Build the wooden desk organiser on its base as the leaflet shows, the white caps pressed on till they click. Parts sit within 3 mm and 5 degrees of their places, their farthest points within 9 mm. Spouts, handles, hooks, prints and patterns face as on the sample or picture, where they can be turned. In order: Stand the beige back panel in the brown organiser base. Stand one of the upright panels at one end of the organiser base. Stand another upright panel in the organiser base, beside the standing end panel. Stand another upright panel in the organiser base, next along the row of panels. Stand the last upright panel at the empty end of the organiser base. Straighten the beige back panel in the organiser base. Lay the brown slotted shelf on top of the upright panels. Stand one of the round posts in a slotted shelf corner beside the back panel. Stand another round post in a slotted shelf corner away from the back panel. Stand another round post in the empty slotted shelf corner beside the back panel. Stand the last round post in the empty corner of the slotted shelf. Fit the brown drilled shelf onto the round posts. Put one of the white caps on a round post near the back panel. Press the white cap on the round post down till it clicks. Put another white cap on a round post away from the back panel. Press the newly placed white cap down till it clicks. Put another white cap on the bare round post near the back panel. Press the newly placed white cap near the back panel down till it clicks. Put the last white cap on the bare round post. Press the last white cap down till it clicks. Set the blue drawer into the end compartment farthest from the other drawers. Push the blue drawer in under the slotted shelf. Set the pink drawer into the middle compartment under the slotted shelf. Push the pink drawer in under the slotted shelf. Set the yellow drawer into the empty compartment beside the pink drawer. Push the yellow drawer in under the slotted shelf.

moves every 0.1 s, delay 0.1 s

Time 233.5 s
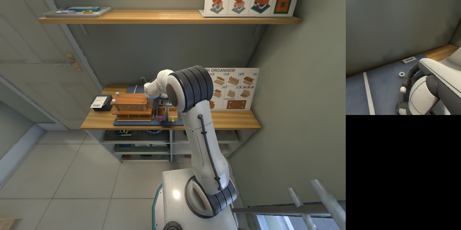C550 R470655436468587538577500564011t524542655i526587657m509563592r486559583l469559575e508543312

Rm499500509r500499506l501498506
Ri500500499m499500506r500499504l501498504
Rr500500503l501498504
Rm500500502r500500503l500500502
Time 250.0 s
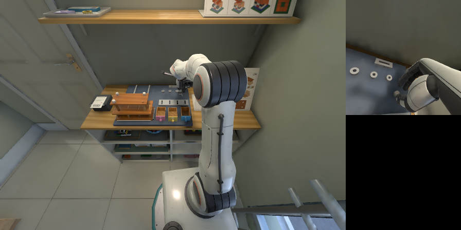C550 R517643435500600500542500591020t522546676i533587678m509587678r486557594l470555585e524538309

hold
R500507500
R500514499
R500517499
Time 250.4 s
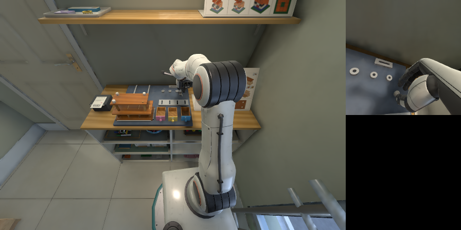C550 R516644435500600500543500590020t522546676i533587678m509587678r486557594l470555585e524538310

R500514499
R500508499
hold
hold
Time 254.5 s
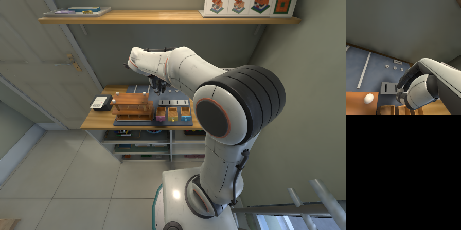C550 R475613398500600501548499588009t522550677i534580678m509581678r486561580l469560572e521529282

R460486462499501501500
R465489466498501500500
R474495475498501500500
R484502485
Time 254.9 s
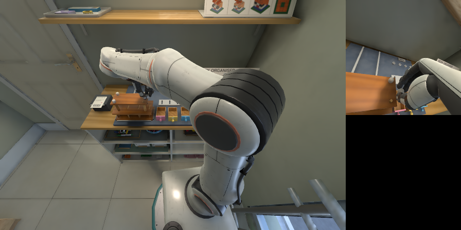C550 R458607382501600501550499587009t522550677i534580678m509581678r486561580l469560572e519528279

R494505493
R499503498
hold
hold
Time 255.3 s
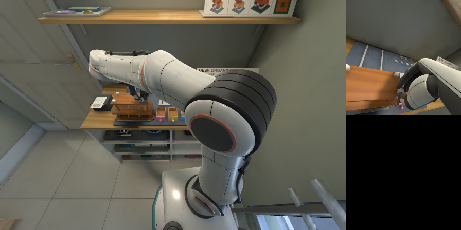C550 R453608378500600500550499586009t522550677i534580678m509581678r486561580l469560572e517529279

hold
R501503500
R500507500
R500508500
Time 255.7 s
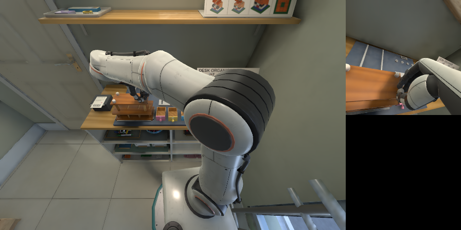C550 R453609378500600500550500586009t522550677i534580678m509581678r486561580l469560572e517529279

R501506500
hold
R501500499
hold
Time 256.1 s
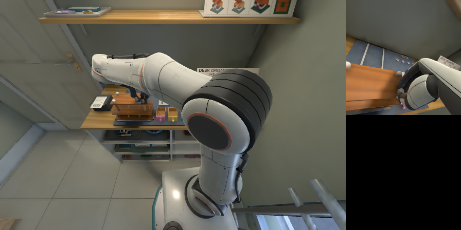C550 R453612379500600500550500586009t522550677i534580678m509581678r486561580l469560572e517529280

hold
Rt500508498i499497499
Rt500503499i500499499m500498499
Rt500499500i500501500m500501500
Rt500499500i500501500m500502500
Rt500498500i500502500m500502500
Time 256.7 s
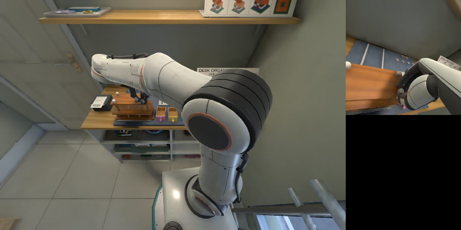C550 R453612378500600500550500586011t522549677i534581678m509582678r486561580l469560572e517529280

Rt500498500i500503500m500502500
Rt500496500i500504500m500504500
Rt500498500i500504500r500499502l500499502
Rr500498506l500500504
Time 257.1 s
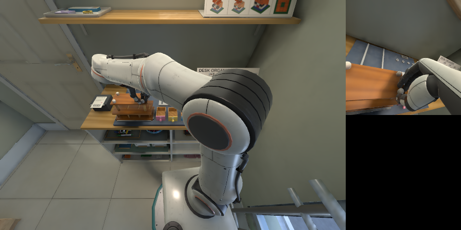C550 R453612378500600500550500586017t521546677i534584678m509585678r486561580l469560572e517529280

Rt500501500r500498505l500498505
Rr500498509l502497508
R501496500
R501493499r500499507l500500504
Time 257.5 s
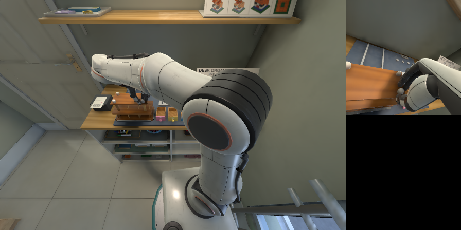C550 R453612378500600500550500586020t521545677i534587678m509587678r486558587l469557578e517529280

R502492499r500500503l500500503
R502492499r500500502
R501495499
Rl501499501
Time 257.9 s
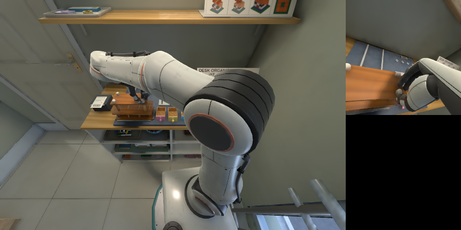C550 R453609378500600500550500586020t521546677i534587678m509587678r486557593l469556584e517529279

hold
Rt500504500i500498500m500497500
Rt500506500i500496500m500495500
Rt500506500i500496500m500495500
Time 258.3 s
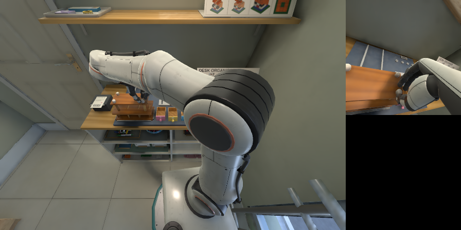C550 R453609378500600500550500586017t521548677i534586678m509586678r486557594l470555585e517529279

Rt500506500i500495500m500495500
Rt500505500i500496500m500495500
Rt500505500i500495500m500495500
Rt500505500i500495500m500495500
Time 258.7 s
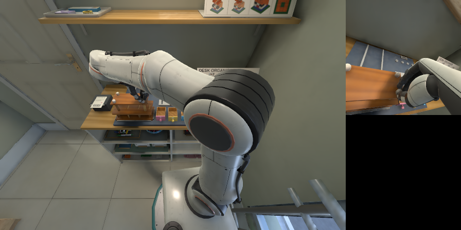C550 R453609378500600500550500586003t522555677i534580678m509579678r486557594l470555585e517529279

Ri500495500m500500499
Rt500505498i499498499m500497498
Rt500507497i499499499m500496498r500500498l500501498
Ri499499499m500495499r500500497l500501497
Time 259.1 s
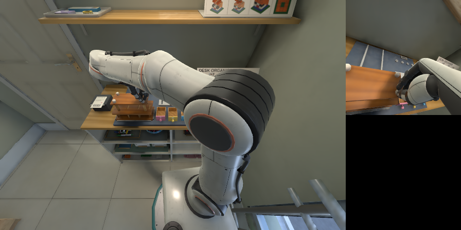C550 R453609378500600500550500586000t522559677i533575678m509577677r486557594l470555585e517529279

R502505499t500505499r500500496l500501497
R502510499r500501496l500500497
R502514498
R502517498
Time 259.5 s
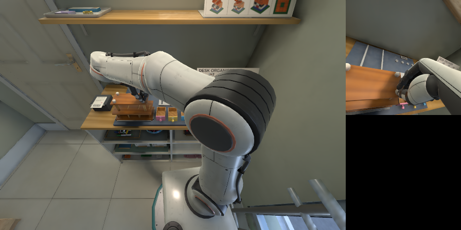C550 R453609378500600501550499587000t522561676i533576677m509574677r486558589l469556581e517529280

R501518498
hold
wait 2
Rr500500501
hold
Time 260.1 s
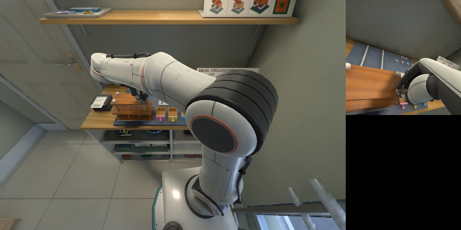C550 R453610378499600502550499587000t522561676i534577678m509574677r486558589l469556580e517528279

hold
R501516500
R501513500
R501508500
R500504501r500500499
R500499501t500503499
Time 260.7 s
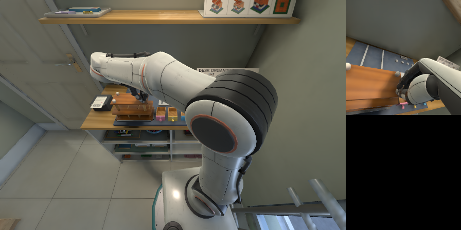C550 R453609378500600501550499587000t522561676i534577678m509574677r486558589l469556580e517528279

R501494501t500501500i500499500m500499500r499500500
R504489500t500499500i500501500m500501500r500500501
R516491498501497500500t500492500i500507500m500506500r500500503l500500502
R531499497501493500500t499486500i501510501m500512500
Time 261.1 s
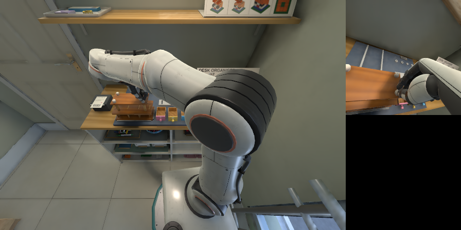C550 R453607378500600500550500586000t522560676i534577678m509575677r486558589l469556580e518528279

R546509496502490500500i500509500r500500503l500500502
R554516495502489499500r500500502l501500502
R558519494503488499500m500502501r500499502l501500502
R559520495503487499500t500499500
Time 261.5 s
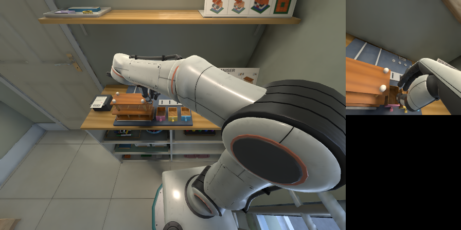C550 R471610377501600502538498593018t521547676i534587678m509586677r486558592l469556583e531526268

R561520494503487499500
R560520494503488499500r500500501
R557519494503488500500
R555519495503489500500
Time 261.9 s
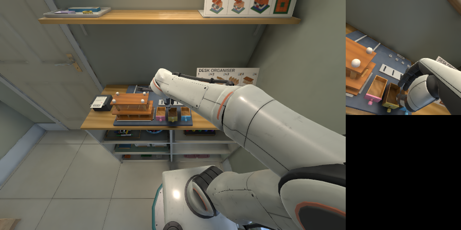C550 R496619375501600506518494598019t521546676i533587678m509587678r486557593l470556584e541528250

R548520496503491499500
R539521496502492499500
R526520498501495499500
R513519499501498499500
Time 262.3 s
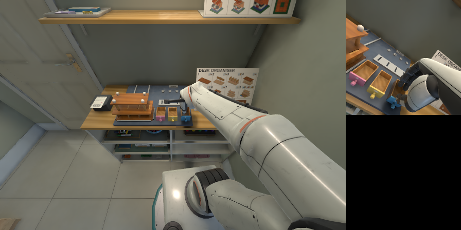C550 R517628373499600509503491600019t521546676i533587678m509587678r486557594l470556584e537531238

R505513499
R502504500
hold
hold
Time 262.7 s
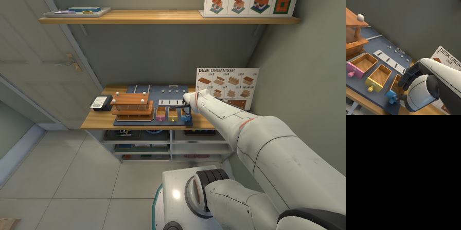C550 R520634372500599510501490599019t521546676i533587678m509587678r486557594l470556584e535530240

hold
hold
R500500500
R500500501
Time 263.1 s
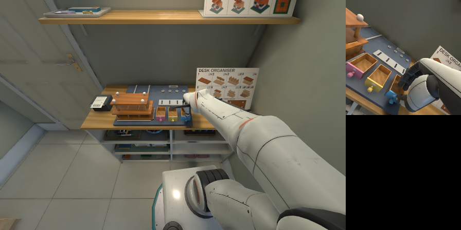C550 R520634373500599510501490599019t521546676i533587678m509587678r486557594l470556584e535530240

hold
hold
hold
R500509499
R500517499
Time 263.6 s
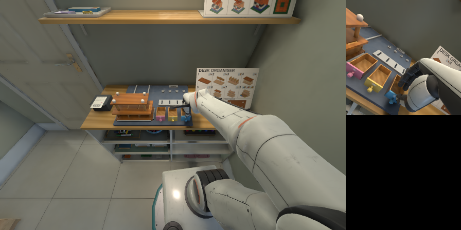C550 R520634373500599510501490599019t521546676i533587678m509587678r486557594l470556584e535530240

R500520500
R500517500
R500511499
hold
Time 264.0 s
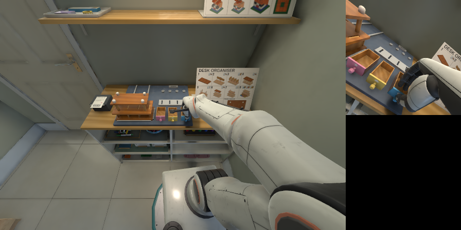C550 R520642373500599510501490599019t521546676i533587678m509587678r486557594l470556584e535529245

hold
Rt500502500i500498500m500496499
Rt500504500i500496500m500494499
Rm500495500
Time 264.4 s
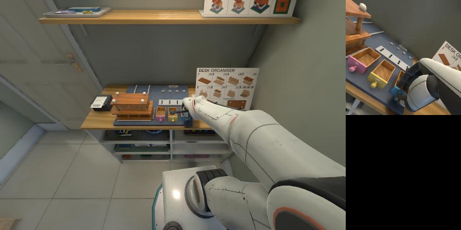C550 R520643373500599510501490599018t521547676i533587678m509586678r486557594l470556584e535529245

Rt500504500i500496500m500496500
Rt500504500i500496500m500496500
Ri500496500m500495500
Rt500504500i500496500m500495500
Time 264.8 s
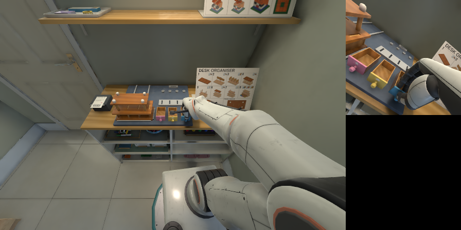C550 R520643373500599510501490599007t521552676i534582678m509579678r486557594l470556584e535529245

Rt500504500i500496500m500495500
Rt500499500i500496500m500501500
Ri500495500
Rt500505499i500499500m499496499r500500499
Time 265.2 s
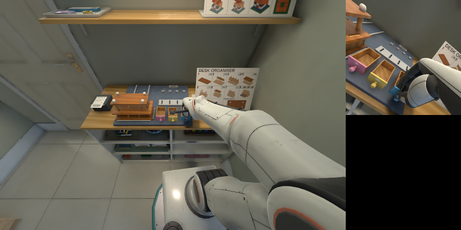C550 R520642373500599510501490599002t521553677i534577678m509577679r486557594l470556584e535529245

Rt501511497i499498499m499493498r500501496l500500498
Rt501516496i499497498m499492497r500500496l501500496
Ri499495498r500500496l501501496
Rr500500496l501501496
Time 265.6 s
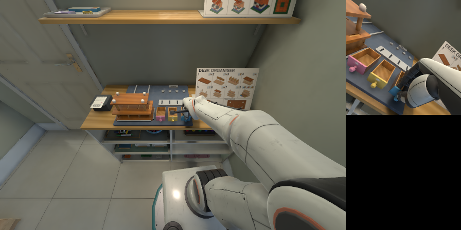C550 R520643373500599510501490599001t521554677i534577678m509575678r486558591l470556582e535529245

Rr499500496l501501497
Rr499501496l500501497
Rr500501496l500501497
hold
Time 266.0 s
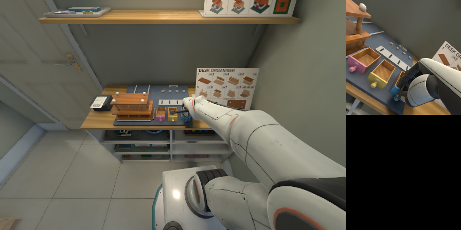C550 R520643373500599510501490599000t522555677i534577678m509575678r486557586l470557578e535529245

R500498500r500501496l500501497
R500492499
R500483497r499501497l500501497
R498471491r499502498
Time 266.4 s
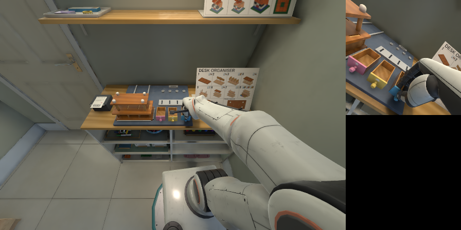C550 R520641372500599510501490599000t522555677i534577678m509576678r486559581l469559574e535529244

R493464487t501513496i498493498
R479470489
R463482494
R449493496
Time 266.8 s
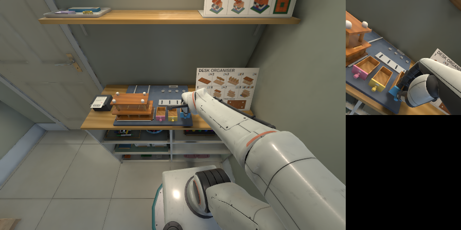C550 R515628368500599511501489599000t521555677i534577679m509576678r486560580l469559572e539533233

R443497493
R444499483
R448499471
R455500461500499501500
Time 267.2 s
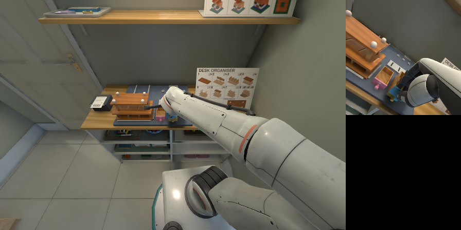C550 R492626364501599511501489599000t521555677i533577679m509576678r486560580l469559572e548531241

R459502458
R457505464
R452508475
R447510487
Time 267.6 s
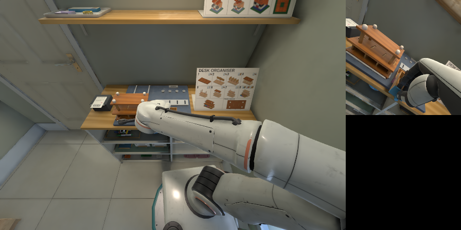C550 R472626348501599513501487599000t521555677i533577679m509576678r486560580l469559572e555531250

R445512495
R445513500
R446512501
R446511502
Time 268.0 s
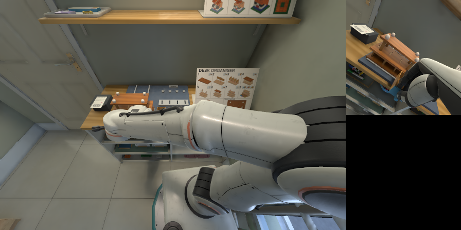C550 R449631345501599511501489599000t521555677i533577679m509576678r486560580l469559572e537526264

R447511502
R448511503
R452510504t500512496i499493497r500501500
R465507504
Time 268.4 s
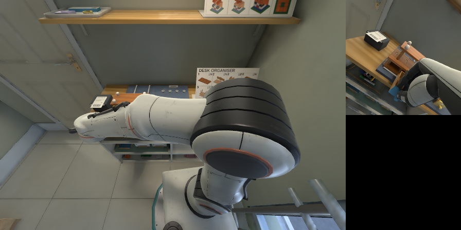C550 R425636346501599511501489599000t521555677i533577679m509576678r486560580l469559572e515528273

R477504504
R490502503
hold
hold
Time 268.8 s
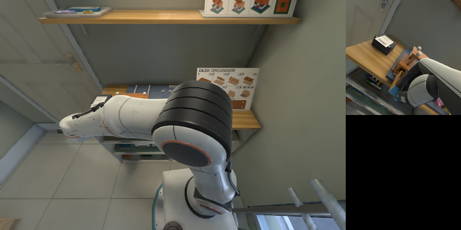C550 R414638347501599510501490599000t521555677i534576678m509576678r486561580l469559572e505531276

hold
hold
R501499500
R500498501501501500500
R497498503501504499500
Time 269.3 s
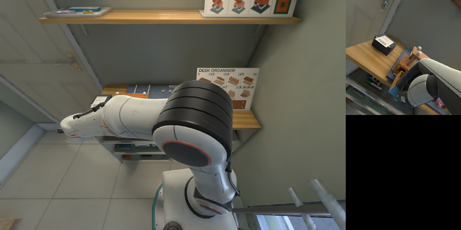C550 R414638347500599510500490599000t521555677i534576678m509576678r486561580l469559572e505531276

R496499506500505499500
R498500511
R500499513
R501499513
